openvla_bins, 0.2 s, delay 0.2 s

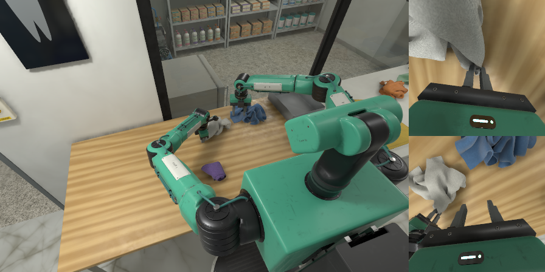R 199 -132 1230, 3 67 74, 100 1 -5, 49. L -13 22 1295, 2 62 79, 31 75 -59, 14. Base. Camera 990, -2 -67 -74

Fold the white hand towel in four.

128 128 128 128 128 128 114 128 126 129 128 128 128 20 128 128 128
